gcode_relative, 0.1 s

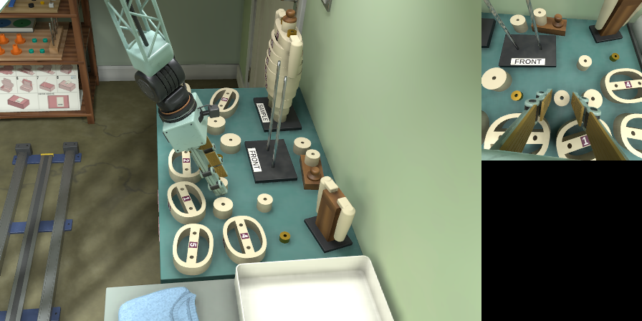R 826 -117 42, 29 -31 -91, -72 -69 0, 53. Base. Camera 86 -809 1010, 57 48 -66, 68 -73 7

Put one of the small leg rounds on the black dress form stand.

G91 G1 X0.0 Y0.0 Z-1.8
